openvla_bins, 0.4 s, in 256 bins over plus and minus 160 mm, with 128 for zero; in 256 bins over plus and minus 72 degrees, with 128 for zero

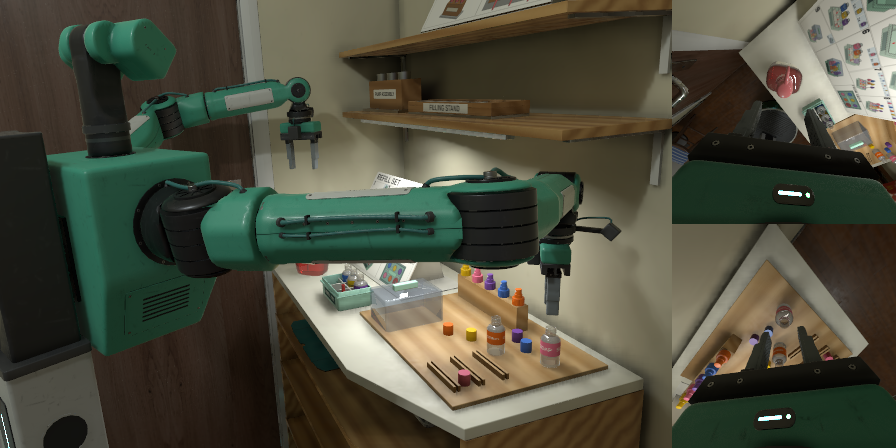R 397 146 1002, 6 97 24, -29 25 -92, 40. L -93 -171 1564, 7 97 25, 90 5 -44, 64. Base. Camera 1347, -6 -97 -25

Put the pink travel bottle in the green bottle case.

128 141 131 128 128 128 92 128 128 128 128 128 128 148 128 128 128
